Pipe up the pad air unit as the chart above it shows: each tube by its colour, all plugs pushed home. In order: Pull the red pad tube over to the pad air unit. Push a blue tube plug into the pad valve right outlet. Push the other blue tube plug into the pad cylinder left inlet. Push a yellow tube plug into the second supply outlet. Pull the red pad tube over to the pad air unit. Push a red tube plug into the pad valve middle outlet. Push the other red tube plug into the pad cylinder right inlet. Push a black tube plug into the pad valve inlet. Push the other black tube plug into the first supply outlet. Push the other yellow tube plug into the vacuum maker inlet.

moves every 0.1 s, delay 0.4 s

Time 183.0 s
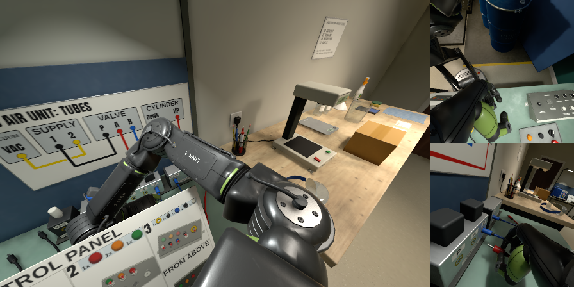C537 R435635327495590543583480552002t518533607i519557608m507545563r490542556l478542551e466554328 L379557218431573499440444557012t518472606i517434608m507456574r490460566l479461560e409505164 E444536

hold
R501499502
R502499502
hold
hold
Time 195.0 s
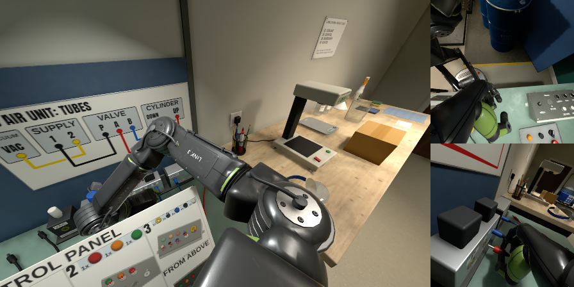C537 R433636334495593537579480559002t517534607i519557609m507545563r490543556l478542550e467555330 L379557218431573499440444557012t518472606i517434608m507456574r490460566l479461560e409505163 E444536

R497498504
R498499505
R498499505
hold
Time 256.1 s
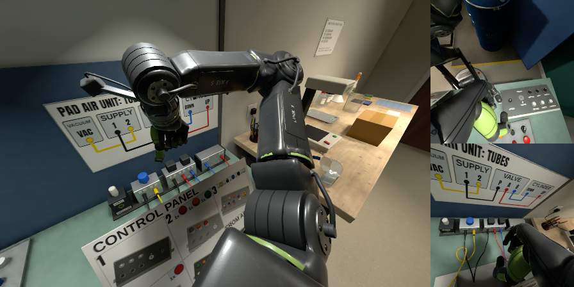C537 R465564322485597480498520598014t517527606i517568607m506543574r490540566l479539560e537520345 L378557219431573499440444557012t518472606i517434608m507456574r490460566l479461560e408505164 E444536

B500518427
B500518430
B500517436
B500515441
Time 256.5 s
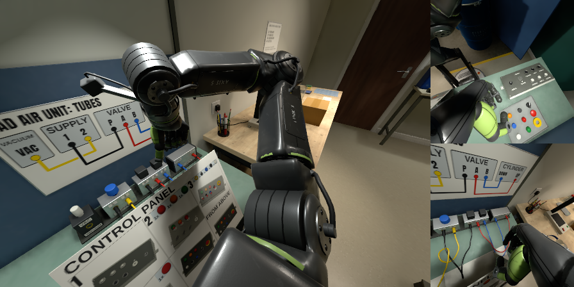C537 R465564322485597480498520598014t517527606i517568607m506543574r490540566l479539560e537520345 L378557219431573499440444557012t518472606i517434608m507456574r490460566l479461560e408505164 E444536

B500513447
B499511454
B499510462
B500508470
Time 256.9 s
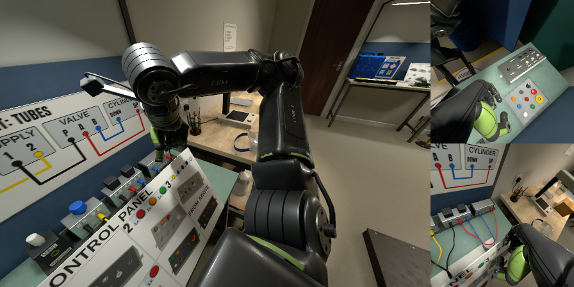C537 R465564322485597480498520598014t517527606i517568607m506543574r490540566l479539560e537520345 L378557219431573499440444557012t518472606i517434608m507456574r490460566l479461560e408505164 E444536

B500505479
B500503488
hold
hold
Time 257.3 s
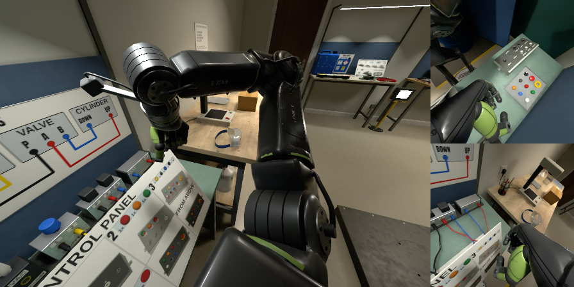C537 R465564322485597480498520598014t517527606i517568607m506543574r490540566l479539560e538520345 L378557219431573499440444557012t518472606i517434608m507456574r490460566l479461560e408505164 E444536

hold
hold
hold
hold
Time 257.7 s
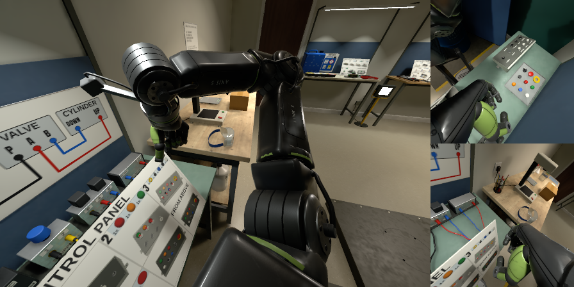C537 R465564322485597480498520598014t517527606i517568607m506543574r490540566l479539560e537520345 L378557219431573499440444557012t518472606i517434608m507456574r490460566l479461560e408505164 E444536

E504501
E521506
E549514
E583523
E613532
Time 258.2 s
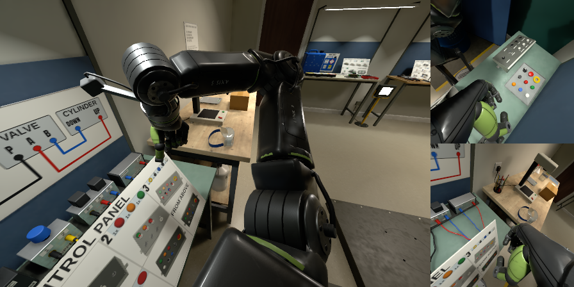C537 R465564322486597480498520598014t517527606i517568607m506543574r490540566l479539560e537520345 L378557219431573499440444557012t518472606i517434608m507456574r490460566l479461560e408505164 E444536

E634538
E644541
E641541
E626536
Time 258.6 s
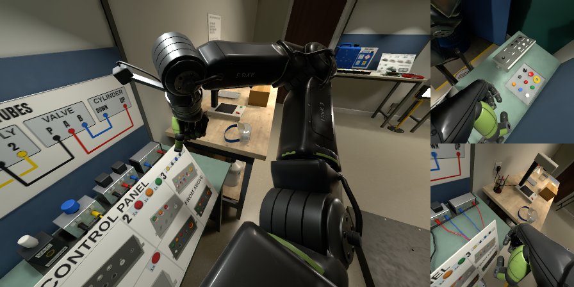C540 R481563326482597483515520597014t517527606i517568607m506543574r490540566l479539560e557519337 L378556240432573511451444566012t518472606i517434608m507456574r490460566l479461560e399504181 E454539

E601529
E567519
hold
hold
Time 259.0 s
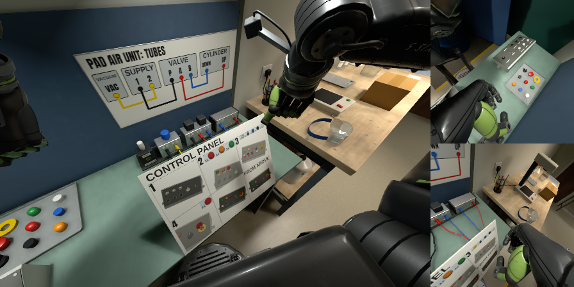C549 R540559321476597496567520571014t517527606i517568607m506543574r490540566l479539560e608516287 L406552307450573548497444583012t518472606i517434608m507456574r490460566l479461560e389500247 E488549

hold
hold
hold
hold
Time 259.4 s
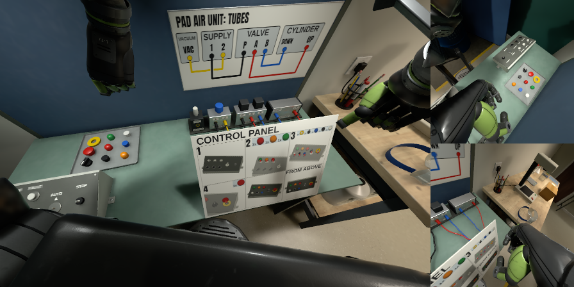C555 R569557302476597505588520543014t517527606i517568607m506543574r490540566l479539560e621514246 L439550336470573562526444578012t518472606i517434608m507456574r490460566l479461560e402498286 E509555

L500500498500499500500t500501500i500499500
L501504495499496499500t500502500
L503509491497491497500
L506517485495483495500i500499500
L509524479493477494500
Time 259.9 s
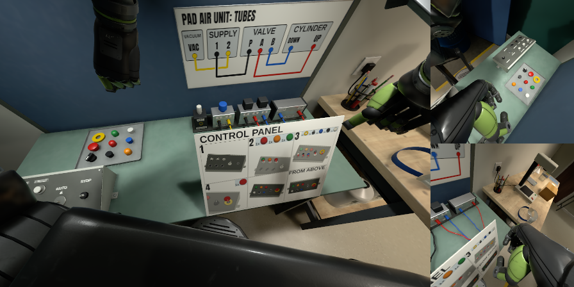C556 R570557301476597505589520542014t517527606i517568607m506543574r490540566l479539560e621514244 L441550337471573562527444578012t518472606i517434608m507456574r490460566l479461560e403498287 E510555

L510528476491474493500
L510529475491472492500
L509529475491472492500e487524511
L509530475491472492500e481532511
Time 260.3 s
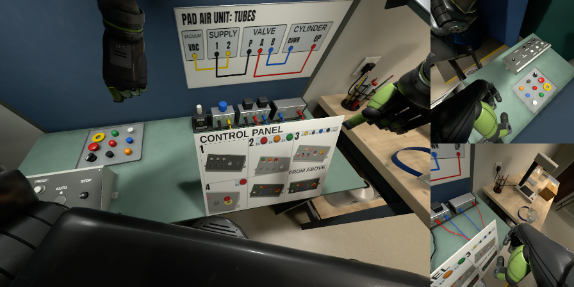C556 R570557301476597505589520542014t517527606i517568607m506543574r490540566l479539560e621514244 L442556332464578552509447585014t518474606i517433608m507456574r490460566l479461560e403499289 E510555

L508530475491472492500e478536508
L508531475491471492500e474540504
L508531475491471492500e473540498
L508531475491471492500e473537491
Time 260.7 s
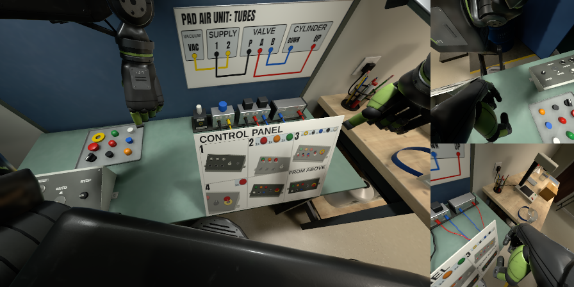C556 R570557301476597505589520542014t517527606i517568607m506543574r490540566l479539560e621514244 L447570320457587523467461586015t518474606i517432608m507456574r490460566l479461560e401506294 E510555

L508530475492471492500e474533485
L508530474492472492500e473535480
L508531475491472492500e474535476
L509533477492472493500
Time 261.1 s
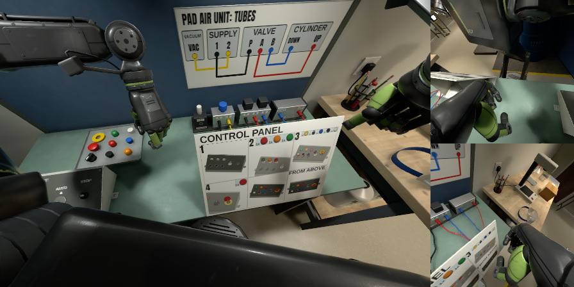C556 R570557301476597505589520542014t517527606i517568607m506543574r490540566l479539560e621514244 L451584308464593493429478567015t518474606i517432608m507456574r490460566l479461560e391522295 E510555

L515534482494478494500
L522536489496486496500e501518505
L530539497498493498500e514514525
L535540503e526508539
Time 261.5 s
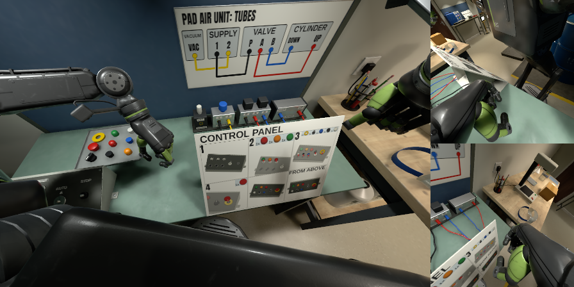C556 R570557301476597505589520542014t517527606i517568607m506543574r490540566l479539560e622514244 L456598297483593469405494532015t518474606i517432608m507456574r490460566l479461560e379537287 E510555

L537537504e533509542
L536532503e533511537
L532524500e532508531
L528514498
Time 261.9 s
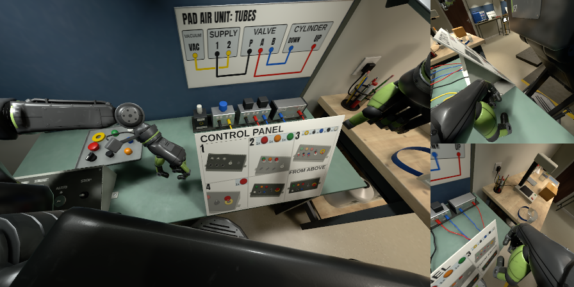C555 R570557301476597505589520542014t517527606i517568607m506543574r490540566l479539560e622514244 L467615293494592461401499513015t518474606i517432608m507456574r490460566l479461560e380545289 E510555

L521508497
L513505498
L506501499
hold
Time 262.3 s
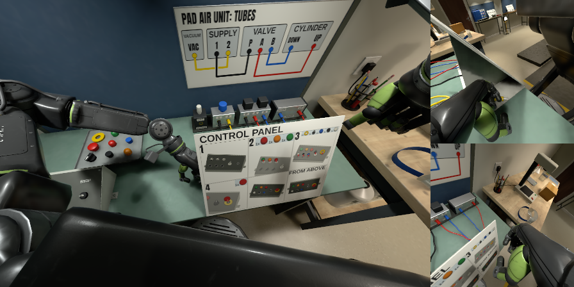C556 R570557301476597505589520542014t517527606i517568607m506543574r490540566l479539560e621514244 L481628294494592461401499514015t518474606i517432608m507456574r490460566l479461560e393550305 E510555

hold
hold
hold
L500499499
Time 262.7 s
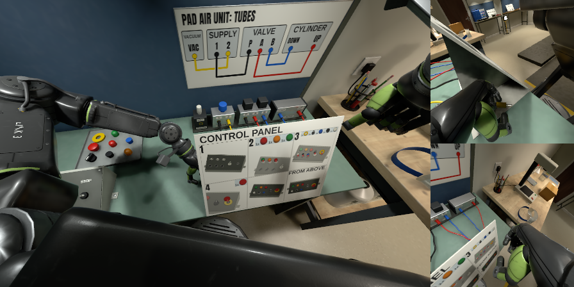C556 R570557301476597505589520542014t517527606i517568607m506543574r490540566l479539560e621514244 L487630293494592461401500514015t518474606i517432608m507456574r490460566l479461560e400551310 E510555

L501499499
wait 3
L502501498
L505504497
L508509497
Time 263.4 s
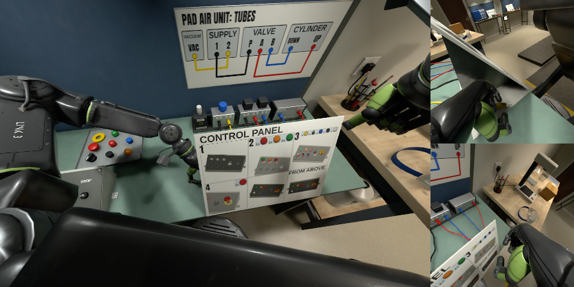C556 R570557301476597505589520542014t517527606i517568607m506543574r490540566l479539560e621514244 L487630293494592462401500514015t518474606i517432608m507456574r490460566l479461560e400551311 E510555

L509512497
L507512497
L504511497
L501509498
L499506499
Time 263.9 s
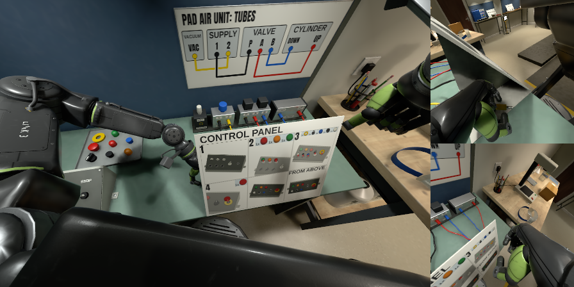C556 R570557301476597505589520542014t517527606i517568607m506543574r490540566l479539560e621514244 L489632293494592461401500514015t518474606i517432608m507456574r490460566l479461560e403552312 E510555

hold
hold
Lm499500501
Lm499500502
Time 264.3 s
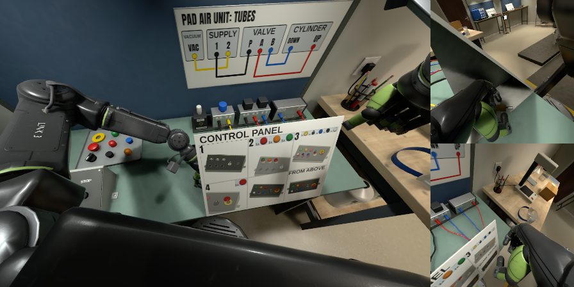C556 R570557301476597505589520542014t517527606i517568607m506543574r490540566l479539560e621514244 L491638292494592461401500514015t518474606i517432608m507456574r490460566l479461560e406556314 E510555

hold
hold
Lm500500502
hold
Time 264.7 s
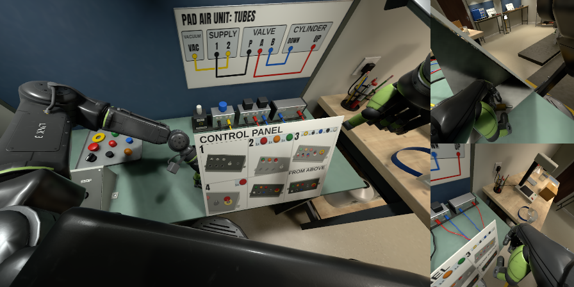C556 R570557301476597505589520542014t517527606i517568607m506543574r490540566l479539560e621514244 L491638292495592462401500514015t518474606i517432608m506456573r490460566l479461560e406556314 E510555

hold
Lm501500502e501498501
L500499500501500500500
L500499501502500500500
L500498501503500499500
L499499502503500499500
L498500504503502500500m499500500
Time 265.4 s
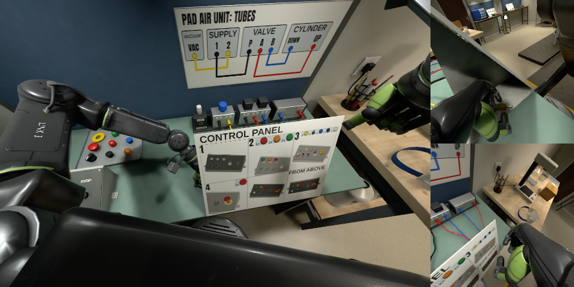C556 R570557301476597505589520542014t517527606i517568607m506543574r490540566l479539560e621514244 L491638292495592462401500514014t518474606i517432608m506457574r490460566l479461560e406555314 E510555

L496501505502505500500m499500499
L495501506501508500500
L493501507500512500500
L491500507499516500500
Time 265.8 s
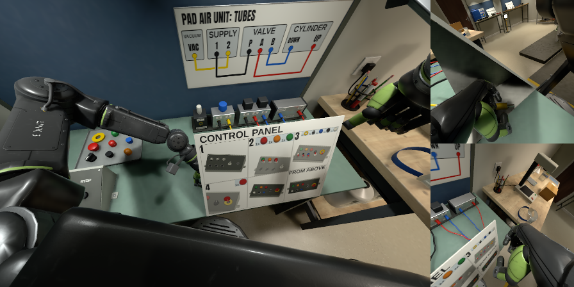C556 R570557301476597505589520542014t517527606i517568607m506543574r490540566l479539560e621514244 L491638293495594466401500514014t518474606i517432608m507457576r490460566l479461560e406554314 E510555

L491499507499517500500e508504504
L491499506499517501500
L492499506498517501500
L492500506498517501500
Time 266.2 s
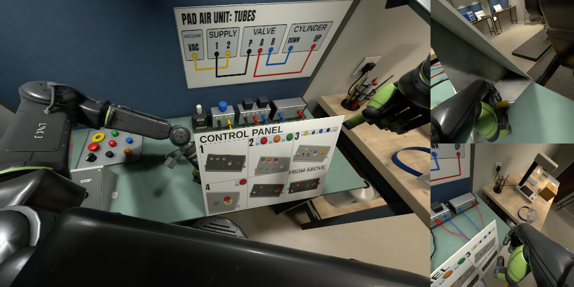C556 R570557301476597505589520542014t517527606i517568607m506543574r490540566l479539560e621514244 L489638297490594468404500529014t518474606i517432608m506457575r490460566l479461560e406556314 E510555

L492500506499517501500
L492500505499518501500
L493500505499518501500e517501507
L494500505499517501500e518500507
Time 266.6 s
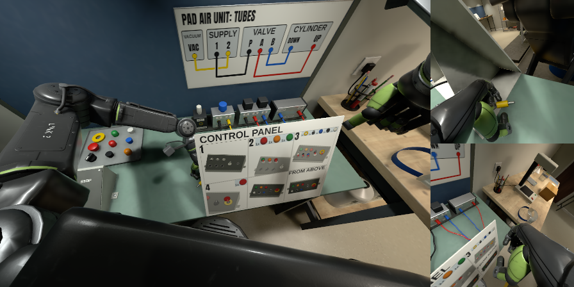C556 R570557301476597505589520542014t517527606i517568607m506543574r490540566l479539560e621514244 L485638300481593469415500553014t518474606i517432608m506457575r490460566l479461560e410558316 E510555

L495501504499515501500i500501500e516498506
L496501502500512501500e515500505
L498501500500508501500
L499501498500504501500
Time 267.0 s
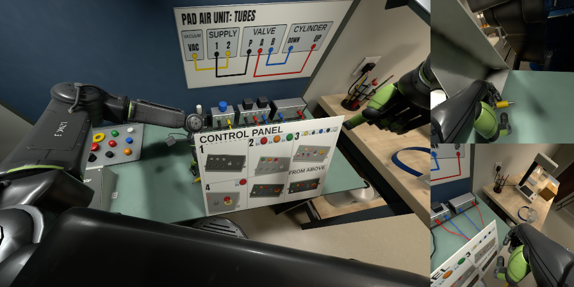C556 R570557301476597505589520542014t517527606i517568607m506543574r490540566l479539560e621514244 L481639303473593474432500574014t518474606i517432608m506457575r490460566l479461560e416559319 E510555

hold
hold
Lt499500500
hold
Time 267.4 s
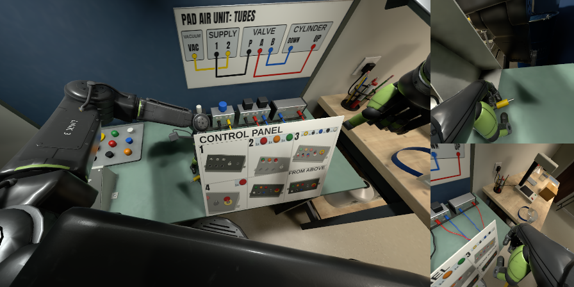C556 R570557301476597505589520542014t517527606i517568607m506543574r490540566l479539560e621514244 L480639304468592478445500583014t518474606i517433608m506457575r490460566l479461560e422560320 E510555

Lt499495500i500505500
L502500497t500495500
L505500495
L504500495i500505500
L502500497t500499500i501504500
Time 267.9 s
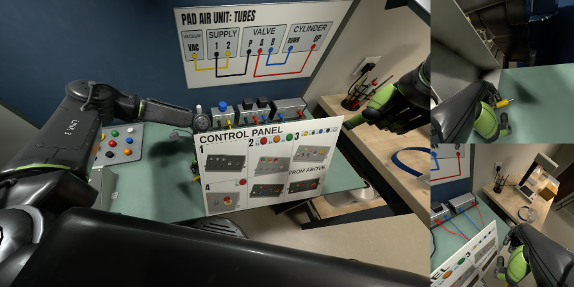C556 R570557301476597505589520542014t517527606i517568607m506543574r490540566l479539560e621514244 L480639304467592479445500584014t517474606i517433608m506457575r490460566l479461560e422560321 E510555

Lt500498500i500504500
Lt500497500i500505500
Li500502500
Lt501494497i502507496m500499499r500500499l500499499
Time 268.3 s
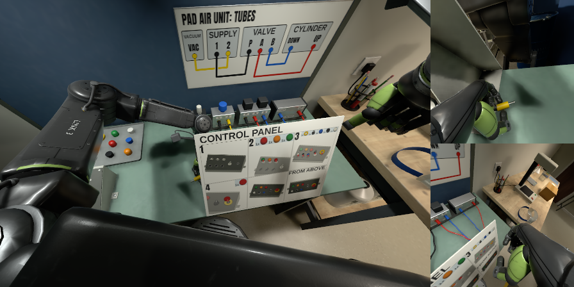C556 R570557301476597505589520542014t517527606i517568607m506543574r490540566l479539560e621514244 L482639302467592478445500584006t517469606i518438607m506457574r490460566l479461560e423560321 E510555

Lt502486492i503514491m500500497r500500497l501500497
Lt502479487i504520486
Lt502483491i503516491m501500497r500500497l501499497
Lt502484491m501500497r500500497l501499497
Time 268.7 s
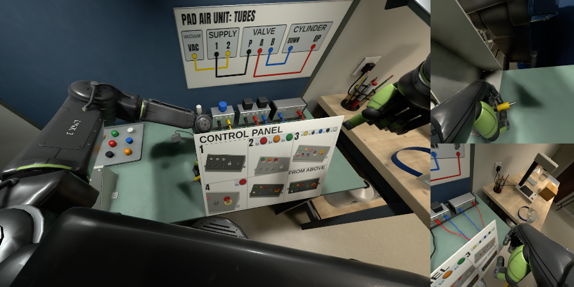C556 R570557301476597505589520542014t517527606i517568607m506543574r490540566l479539560e621514244 L482639302467592478445500584003t517467607i518441608m506457574r490460566l479461560e423560321 E510555

Lt502483490i503517490m500500497
Lt502481488i504519488m500500497r500500497l500500498
L499499501500501500500m500500497l500500498
L497496501500503500500m500500497r500499497l500500498
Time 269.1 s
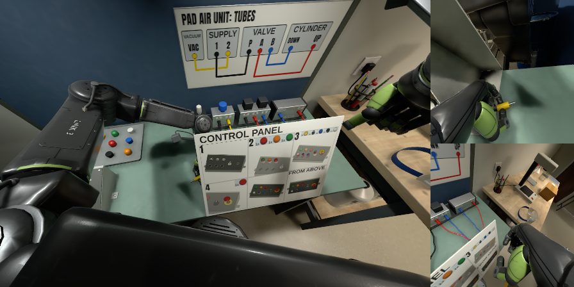C556 R570557301476597505589520542014t517527606i517568607m506543574r490540566l479539560e621514244 L482639302467592478445500584001t518465606i519442607m506457571r490460563l479461557e423560321 E510555

L495491502501506500500t503482489i504518488m500500497l500499498
L492485505501509499500t502486492i503515491m500500497r500499498l500499498
L491483508501514499500t501491495i502511494m500500497r500499498
L493485512503521500500t501492495i502509495m500499498l500499499
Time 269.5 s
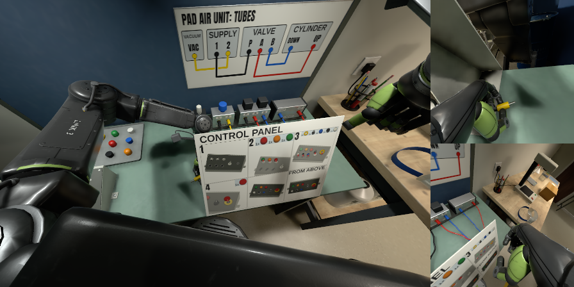C556 R570557301476597505589520542014t517527606i517568607m506543574r490540566l479539560e621514244 L482639302467592478446500584000t518465606i519442607m507457567r490460559l479460554e424560321 E510555

L496488515505527500500t501490494i502511494r499499499e522486506
L498490517505529500500t501489494m500498499r499499499e526487506
L498491518506530500500t501491496i502509495r499498499e524488505
L497491518506530500500e520488503
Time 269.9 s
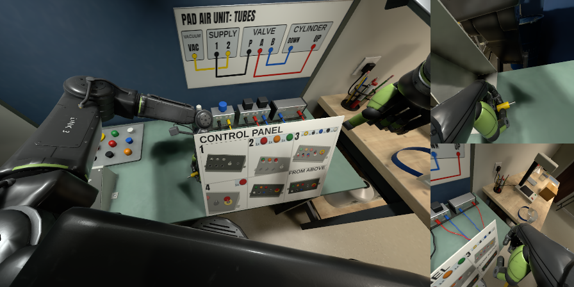C556 R570557301476597505589520542014t517527606i517568607m506543574r490540566l479539560e621514244 L479634305465593484458500591001t518465606i518442608m507457564r490459557l479459551e424557321 E510555

L497491518506529500500r500499500e518487502
L497492518506529500500
L498493519506529500500m500500501
L500495520505529498500
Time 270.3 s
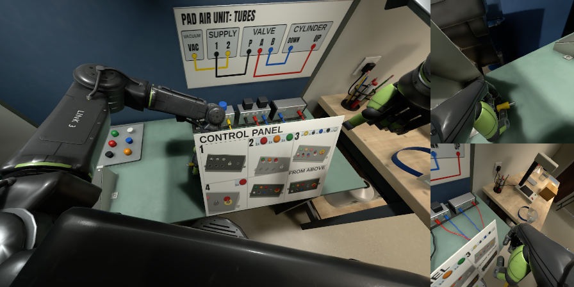C556 R570557301476597505589520542014t517527606i517568607m506543574r490540566l479539560e621514244 L477630313464593507500492600002t518466606i518442608m507455562r490457556l478458551e433551323 E510555

L503497521505529497500e506491500
L505500522504529496500e504491500
L506502523504529495500t501489494i501511494e501492499
L506502523504529495500t501490495i501510495
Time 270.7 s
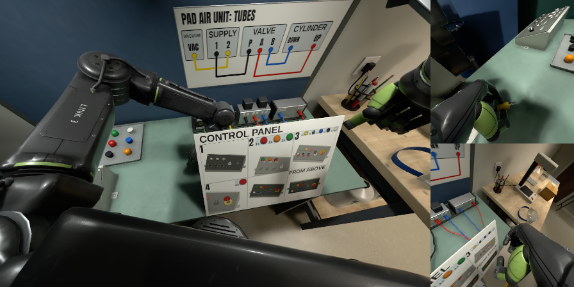C556 R570557301476597505589520542014t517527606i517568607m506543574r490540566l479539560e621514244 L477626323473591530543484589003t518466606i519442608m507454562r490457556l478458551e439546324 E510555

L507501523504529495500
L507501523503527495500
L505502521503524496500
L503501515502517497500t501488494i502512493
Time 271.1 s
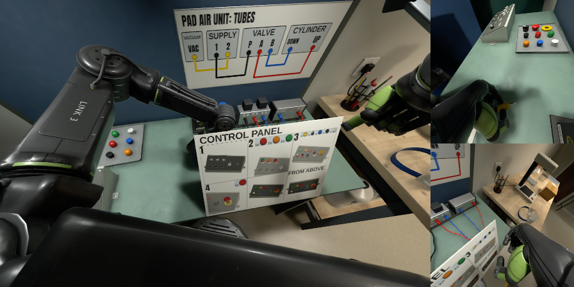C556 R570558301476597505589520542014t517527606i517568607m506543574r490540566l479539560e621514244 L480627334495590543576475560002t518466606i518443607m507454563r490457556l478458551e440542324 E510555

L502500508501510498500
L500500503501505499500t501491495i502509495
L500499500
hold
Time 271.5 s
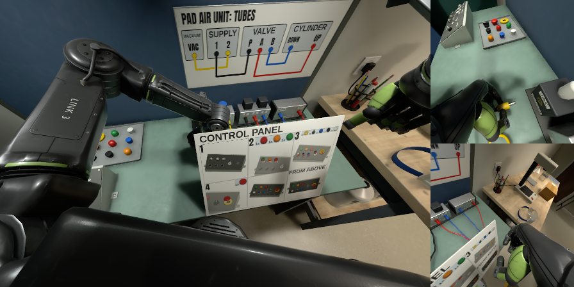C556 R570557301476597505589520542014t517527606i517568607m506543574r490540566l479539560e621514244 L485627344519587545592468524002t518466606i518443608m507454563r490457556l478458551e436540323 E510555

hold
hold
hold
L498500503
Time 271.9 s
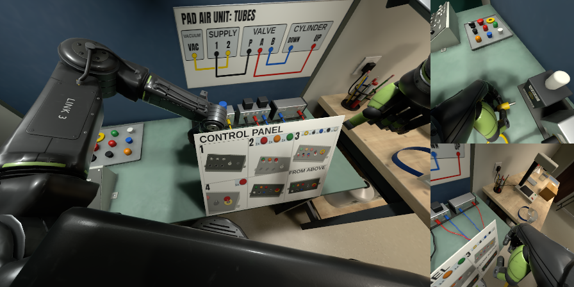C556 R570557301476597505589520542014t517527606i517568607m506543574r490540566l479539560e621514244 L486628347525587543593466514002t518466606i519443608m507454563r490457556l478458551e435540323 E510555

L497501508
L495501513
L495501516
L495501515
L496501511
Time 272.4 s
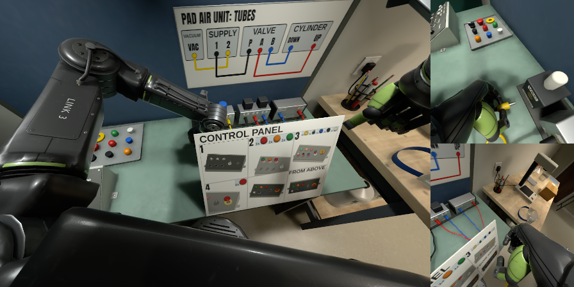C556 R570557301476597505589520542014t517527606i517568607m506543574r490540566l479539560e621514244 L485628348525586543593466514002t518466606i519443608m507454563r490457556l478458551e435540323 E510555

L497500507
L498499505e501498500
L499499505e501498500
L499499505e501499500
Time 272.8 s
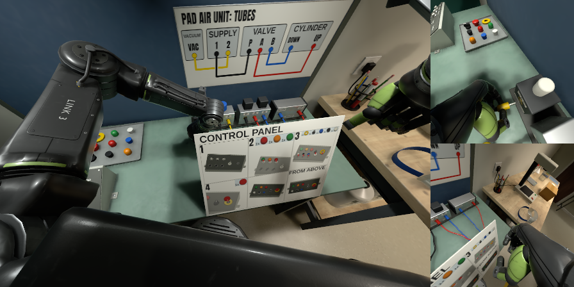C556 R570557301476597505589520542014t517527606i517568607m506543574r490540566l479539560e621514244 L484629354525587543593466514002t518466606i519443608m507454563r490457556l478458551e434541323 E510555

L499499503t502490495i502510494
L499498503t502488494i502512493
Lt503486493i502514492
Lt503484491i502515490
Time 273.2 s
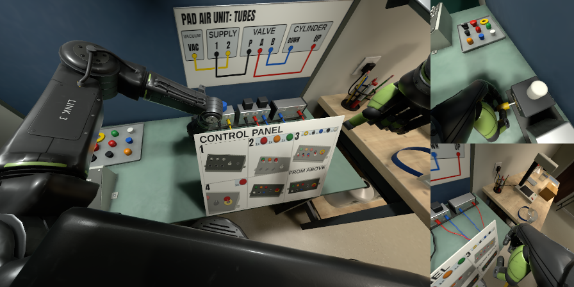C556 R570557301476597505589520542014t517527606i517568607m506543574r490540566l479539560e621514244 L483629357525587543593466514002t517466606i519443608m507454563r490457556l478458551e434541323 E510555

Lt504481489i503518488
L499499500t504480488i503518487
L499499497i504518488
L500499494
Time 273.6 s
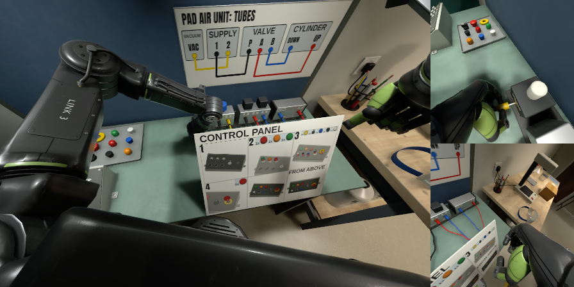C555 R570557301476597505589520542014t517527606i517568607m506543574r490540566l479539560e621514244 L483629358525587543593466514002t517465606i520443607m507454563r490457556l478458551e434541324 E510555

L500499493t503482490i503517489
L500498495t502486493i502513492m500500499r500500499
Lt502491495i502509495l500499499
L499499498t502492496i500509495
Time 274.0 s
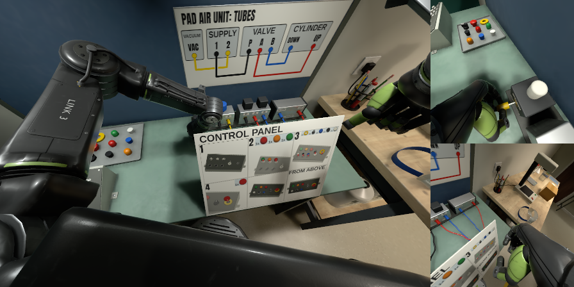C556 R570557301476597505589520542014t517527606i517568607m506543574r490540566l479539560e621514244 L483629357525586544593466514002t518465606i519443607m507454563r490457556l478458551e434541323 E510555

hold
Ll500501501
hold
hold
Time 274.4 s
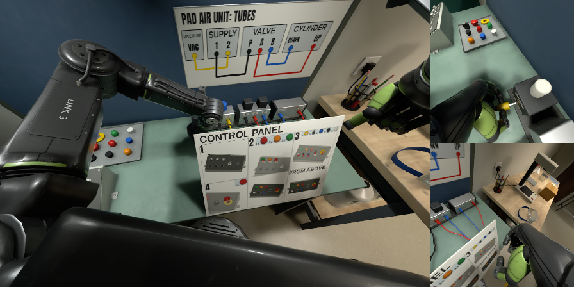C556 R570557301476597505589520542014t517527606i517568607m506543574r490540566l479539560e621514244 L484629355525586544593466514002t517466606i521443607m507454562r490457555l478458550e434541323 E510555

L501498499
L502497500
L501497503
L500498505
L499499505
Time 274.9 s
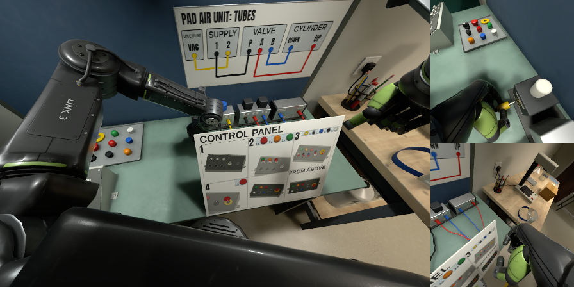C556 R570557301476597505589520542014t517527606i517568607m506543574r490540566l479539560e621514244 L484629355525586544593466514003t518466606i518443607m507454562r490457555l477458551e434541323 E510555

L498499504
L498499502
L499498501
hold
